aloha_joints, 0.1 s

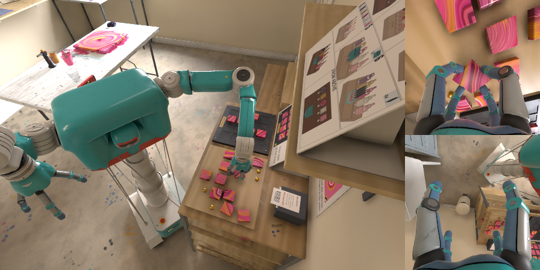R joints 99 69 -49 110 123 -115 -16, 343 -242 1268, -1 1 -100, 0 100 1, 126, tips 0 -73 123, 72 0 123, 0 72 123, -72 0 123. L joints 75 73 -90 102 -88 68 -77, 443 365 913, -2 1 -100, -50 -87 0, 45, tips 0 28 123, 30 0 123, 0 -30 123, -29 0 123. Torso joints 488. Base. Camera 775 -26 1781, -55 33 -76, 56 83 -4
[1.312, 1.280, -1.575, 1.783, -1.542, 1.179, -1.339, 0.36, 0.000, 0.028, 0.123, 0.030, 0.000, 0.123, 0.000, -0.030, 0.123, -0.029, 0.000, 0.123, 1.732, 1.201, -0.848, 1.912, 2.153, -2.008, -0.274, 1.00, 0.000, -0.073, 0.123, 0.072, 0.000, 0.123, 0.000, 0.072, 0.123, -0.072, 0.000, 0.123, 0.488, 0.000, 0.000, 0.000]

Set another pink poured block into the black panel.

[1.274, 1.395, -1.574, 1.849, -1.543, 1.159, -0.922, 0.24, 0.000, 0.018, 0.120, 0.016, 0.000, 0.118, 0.000, -0.015, 0.118, -0.016, 0.000, 0.118, 1.732, 1.200, -0.848, 1.912, 2.153, -2.008, -0.274, 1.00, 0.000, -0.073, 0.123, 0.072, 0.000, 0.123, 0.000, 0.072, 0.123, -0.072, 0.000, 0.123, 0.487, 0.000, 0.000, 0.000]
